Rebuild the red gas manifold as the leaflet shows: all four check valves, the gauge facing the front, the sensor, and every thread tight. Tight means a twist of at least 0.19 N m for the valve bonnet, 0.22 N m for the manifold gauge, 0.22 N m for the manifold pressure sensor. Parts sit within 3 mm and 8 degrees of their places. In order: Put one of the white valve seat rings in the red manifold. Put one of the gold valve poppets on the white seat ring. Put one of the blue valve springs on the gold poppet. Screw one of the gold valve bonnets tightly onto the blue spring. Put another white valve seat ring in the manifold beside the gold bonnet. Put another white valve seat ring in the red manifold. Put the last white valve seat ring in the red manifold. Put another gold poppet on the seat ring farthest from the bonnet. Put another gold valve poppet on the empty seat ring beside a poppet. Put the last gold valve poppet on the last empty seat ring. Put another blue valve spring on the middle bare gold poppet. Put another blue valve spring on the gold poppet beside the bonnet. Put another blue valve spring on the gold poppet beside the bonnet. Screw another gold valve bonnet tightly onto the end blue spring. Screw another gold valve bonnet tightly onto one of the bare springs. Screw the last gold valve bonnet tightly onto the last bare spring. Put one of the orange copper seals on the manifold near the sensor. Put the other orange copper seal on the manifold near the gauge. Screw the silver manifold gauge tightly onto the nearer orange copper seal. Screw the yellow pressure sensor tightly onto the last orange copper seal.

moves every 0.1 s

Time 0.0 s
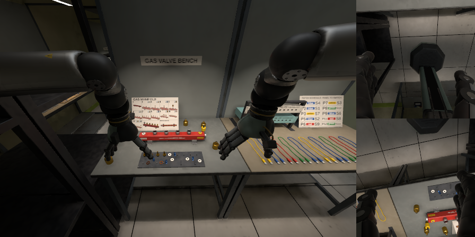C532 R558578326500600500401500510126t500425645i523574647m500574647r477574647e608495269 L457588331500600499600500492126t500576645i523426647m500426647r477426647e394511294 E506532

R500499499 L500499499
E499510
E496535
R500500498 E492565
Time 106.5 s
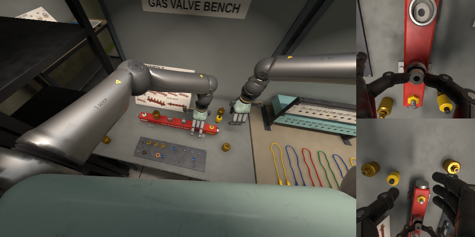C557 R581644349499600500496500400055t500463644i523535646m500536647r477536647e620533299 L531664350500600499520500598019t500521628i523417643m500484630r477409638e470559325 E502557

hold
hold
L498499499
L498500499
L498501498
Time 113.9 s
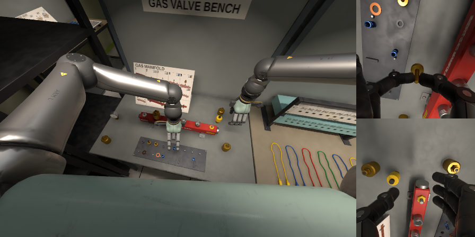C557 R581645349499600500496500400055t500463644i523535646m500536647r477536647e620533299 L498659332500600499506501600004t500513629i523407638m500492631r477407637e431557328 E502557

L555483529501507500500e555490504
L556487529501507500500e559495500
L556490529501507500500e562496495
L551492527501506499500
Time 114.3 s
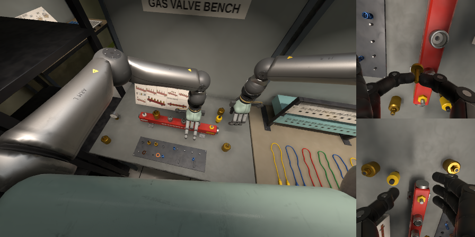C557 R581645349499600500496500400055t500463644i523535646m500536647r477536647e620533299 L523654345500600499517501599004t500513629i523407637m500492631r477408638e456553328 E502557

L542494523501505499500
L526497515501503499500
L510498506
hold
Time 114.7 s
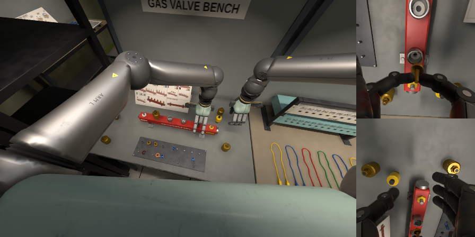C557 R580645349499600500496500400055t500463644i523535646m500536647r477536647e619533299 L533654351500600499520501598004t500513629i523407637m500492631r477408638e470553325 E502557

L497499499501500500500r500501501
hold
hold
L497503497r500499499
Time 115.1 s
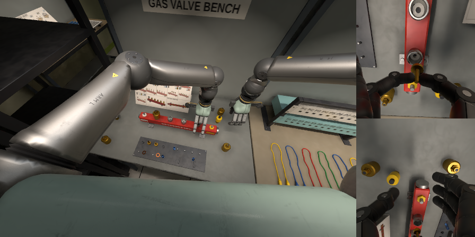C557 R581645349499600500496500400055t500463644i523535646m500536647r477536647e620533299 L533654351500600500520500598004t500513629i523407637m500492631r477408638e471553325 E502557

L495506496
L494508496
L495509497
L497509497
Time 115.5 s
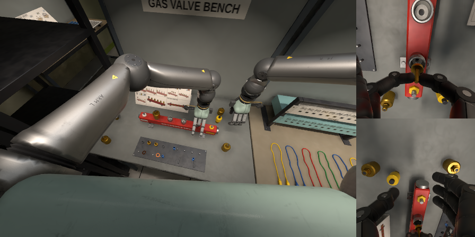C557 R581645349499600500496500400055t500463644i523535646m500536647r477536647e620533299 L531658350500600500520500598004t500513629i523407637m500492631r477410640e469555325 E502557

L498509498
L499508499
L499508499
L499508499
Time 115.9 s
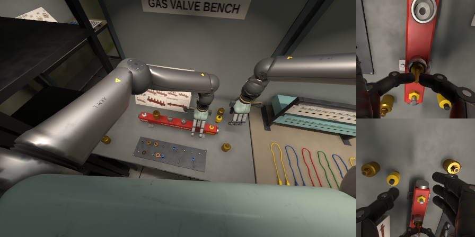C557 R581645349499600500496500400055t500463644i523535646m500536647r477536647e620533299 L531662350500600500520500598004t500513629i523407637m500492631r477410640e470558325 E502557

L499508498
L499505499
L499503500
hold
